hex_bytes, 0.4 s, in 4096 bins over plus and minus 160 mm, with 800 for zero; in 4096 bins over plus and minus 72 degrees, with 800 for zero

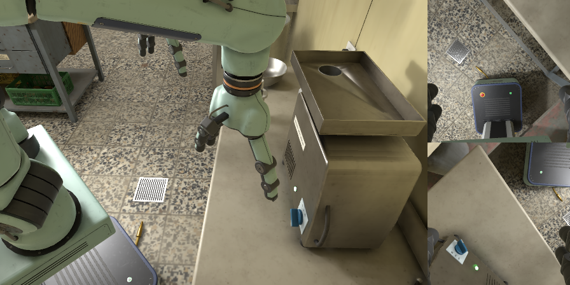R 46 404 375, 0 100 0, -68 0 73, 152, tips 0 -92 177, 15 90 178, -15 90 178. L -149 374 772, 0 100 0, 68 0 -73, 152, tips 0 92 177, 15 -91 178, -15 -91 178. Camera 669, 0 68 73, 100 -1 0

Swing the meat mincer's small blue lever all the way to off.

7FF7FF806800800800000800800800800800800800800800801802608800800800000800800800800800800800800800
